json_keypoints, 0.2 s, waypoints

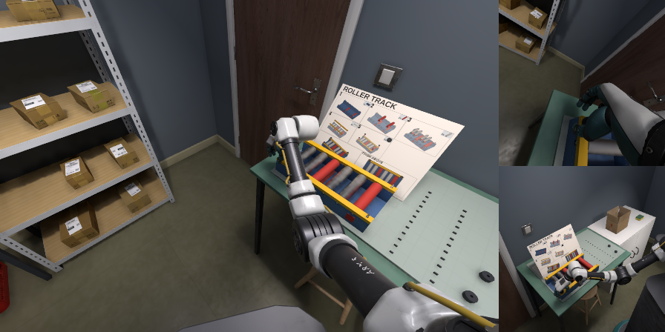R 645 -244 98, 0 -1 -100, 97 26 0, 34, tips 14 22 125, 24 71 125, 6 71 125, -10 41 66, -22 39 59. Base. Camera 73 -21 653, 69 -14 -71, -20 -98 0
{"arm": {"points": [644.9, -243.3, 217.6, 619.0, -250.8, 97.6, 671.0, -237.0, 97.6], "thumb": [14.2, 22.0, 124.6], "index": [23.7, 70.8, 125.4], "middle": [6.3, 70.9, 125.4], "ring": [-10.2, 40.6, 66.1], "little": [-21.6, 39.0, 59.4]}, "base": [0.0, 0.0, 0.000]}

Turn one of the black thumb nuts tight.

{"arm": {"points": [631.1, -260.8, 217.2, 605.7, -268.0, 97.3, 656.0, -254.7, 97.1], "thumb": [15.2, 23.0, 124.6], "index": [23.6, 70.9, 125.4], "middle": [6.5, 70.5, 125.6], "ring": [-10.3, 39.9, 65.7], "little": [-21.4, 39.0, 59.5]}, "base": [0.0, 0.4, 0.000]}
